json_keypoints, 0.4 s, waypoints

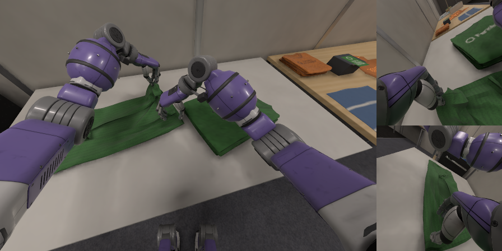R 498 64 867, -1 1 -100, 1 100 1, 46, tips 14 16 124, 21 77 125, 4 77 125, -12 77 122. L 681 158 898, 0 0 -100, -61 79 0, 0, tips 15 -35 125, 22 -50 125, 7 -50 127, -13 -47 122. Base. Head 0 54. Camera 174 0 1254, 59 0 -81, 0 -100 0
{"right": {"points": [499.0, 63.5, 986.7, 497.8, 31.2, 866.6, 498.3, 97.1, 866.9], "thumb": [14.3, 16.1, 124.2], "index": [21.1, 76.9, 125.3], "middle": [3.8, 77.2, 125.4], "ring": [-12.5, 77.3, 121.7]}, "left": {"points": [681.2, 157.9, 1018.2, 674.7, 166.2, 898.2, 687.0, 150.4, 898.1], "thumb": [14.9, -35.4, 125.0], "index": [21.9, -49.6, 125.5], "middle": [7.3, -49.9, 126.8], "ring": [-12.8, -47.4, 121.9]}, "base": [0.0, 0.0, 0.000], "head": [0.001, 0.943]}

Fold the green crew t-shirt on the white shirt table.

{"right": {"points": [507.9, 57.6, 963.6, 507.2, 25.3, 843.4, 506.7, 91.3, 843.8], "thumb": [14.0, 16.1, 123.9], "index": [21.5, 76.4, 125.7], "middle": [3.5, 77.1, 125.4], "ring": [-12.6, 77.6, 121.7]}, "left": {"thumb": [19.3, -72.1, 107.5], "index": [19.2, -29.8, 115.4], "middle": [4.8, -36.9, 119.7], "ring": [-12.8, -48.1, 121.8]}}
